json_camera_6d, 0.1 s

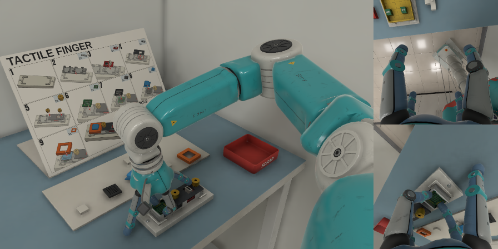R -56 170 699, 13 77 62, -68 -39 62, 21, tips 0 -18 122, 85 0 117, 0 16 121, -83 0 119. L -205 172 234, -4 86 51, 14 -50 85, 126, tips 0 73 123, 73 0 123, 0 -73 123, -73 0 123. Camera 536, 4 -86 -51
{"right": {"position": [-0.056, 0.170, 0.699], "rotation": [-0.718, 0.505, -0.479, -0.685, -0.387, 0.618], "gripper": 0.021, "thumb": [0.000, -0.018, 0.122], "index": [0.085, 0.000, 0.117], "middle": [0.000, 0.016, 0.121], "ring": [-0.083, 0.000, 0.119]}, "left": {"position": [-0.205, 0.172, 0.234], "rotation": [-0.989, -0.105, 0.100, 0.139, -0.500, 0.855], "gripper": 0.126, "thumb": [0.000, 0.073, 0.123], "index": [0.073, 0.000, 0.123], "middle": [0.000, -0.073, 0.123], "ring": [-0.073, 0.000, 0.123]}}

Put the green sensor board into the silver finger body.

{"right": {"position": [-0.056, 0.170, 0.699], "rotation": [-0.718, 0.505, -0.480, -0.685, -0.388, 0.617], "gripper": 0.039, "thumb": [0.000, -0.027, 0.124], "index": [0.097, 0.000, 0.108], "middle": [0.000, 0.026, 0.123], "ring": [-0.092, 0.000, 0.112]}, "left": {"position": [-0.205, 0.172, 0.235], "rotation": [-0.989, -0.105, 0.101, 0.141, -0.500, 0.855], "gripper": 0.126, "thumb": [0.000, 0.073, 0.123], "index": [0.073, 0.000, 0.123], "middle": [0.000, -0.073, 0.123], "ring": [-0.073, 0.000, 0.123]}}
